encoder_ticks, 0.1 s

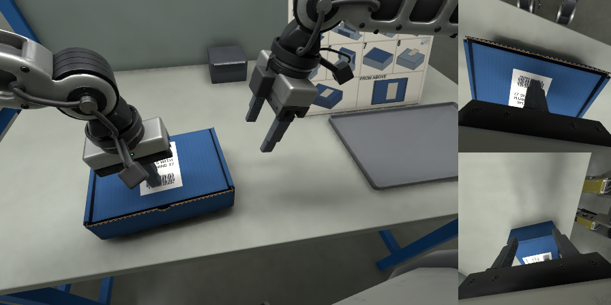R joints 102 59 -98 120 -77 75 -28, 378 -169 147, 1 26 -97, -100 4 0, 70. L joints 116 19 -124 112 -75 52 80, 375 36 87, 3 -11 -99, 4 99 -11, 0. Torso joints 418. Base. Head -18 50. Camera 113 -24 437, 61 -20 -76, -31 -95 0
3204,2714,933,3414,1173,2902,1732,70,3371,2263,635,3326,1200,2645,2954,0,418,0,0,2048,1842,2616

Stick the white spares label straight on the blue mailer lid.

3205,2713,932,3413,1172,2903,1733,70,3369,2257,627,3327,1201,2636,2954,0,417,0,0,2048,1842,2616
